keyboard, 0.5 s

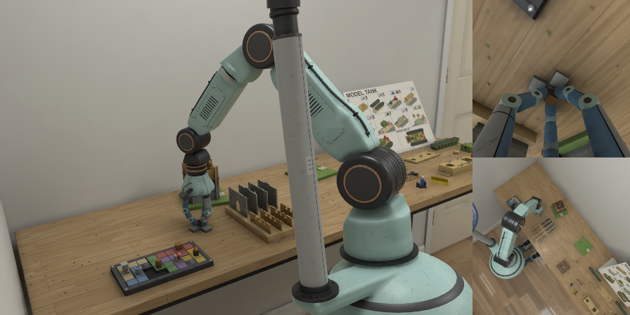R -135 581 1191, 0 100 1, -64 -1 77, 13, tips 0 -14 148, 13 7 149, -13 7 149. Base. Camera 607, -2 31 95, 100 5 0

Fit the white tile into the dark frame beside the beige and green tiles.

> r26 x13 middle 1 0 -1
